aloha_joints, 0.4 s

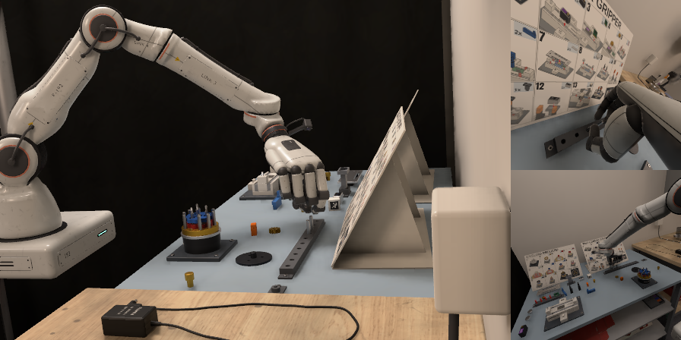R joints -26 35 93 -73 64 93, 707 141 51, 8 -9 -99, 63 -77 12, 3, tips 24 49 155, 25 85 157, 9 62 105, -14 57 94, -30 56 84. Torso joints 506. Base. Camera 948 -1182 424, -26 95 -19, 96 25 -9
[-0.447, 0.604, 1.627, -1.270, 1.119, 1.631, 0.02, 0.024, 0.049, 0.155, 0.025, 0.085, 0.157, 0.009, 0.062, 0.105, -0.014, 0.057, 0.094, -0.030, 0.056, 0.084, 0.506, 0.000, 0.000, 0.000]

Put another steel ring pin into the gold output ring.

[-0.444, 0.616, 1.637, -1.280, 1.096, 1.665, 0.02, 0.024, 0.049, 0.155, 0.025, 0.085, 0.157, 0.009, 0.062, 0.105, -0.014, 0.057, 0.093, -0.030, 0.055, 0.085, 0.506, 0.000, 0.000, 0.000]
